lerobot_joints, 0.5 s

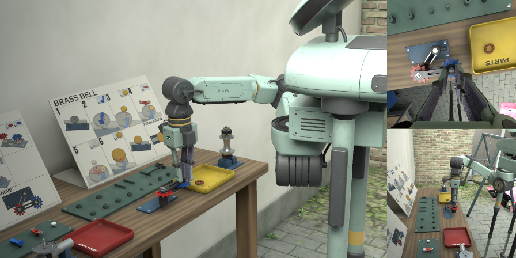R joints 76 102 -70 127 -68 98 78, 574 -57 81, 0 0 -100, -39 -92 0, 15. Torso joints 619. Camera -90 1233 675, 41 -86 -30, -91 -42 -4
{"j1.pos": 75.5, "j2.pos": 102.2, "j3.pos": -70.2, "j4.pos": 127.2, "j5.pos": -68.2, "j6.pos": 97.9, "j7.pos": 78.5, "grip.pos": 13, "t1.pos": 618.7}

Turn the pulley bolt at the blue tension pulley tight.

{"j1.pos": 76.2, "j2.pos": 101.9, "j3.pos": -70.1, "j4.pos": 126.9, "j5.pos": -68.5, "j6.pos": 98.2, "j7.pos": 8.3, "grip.pos": 13, "t1.pos": 618.6}
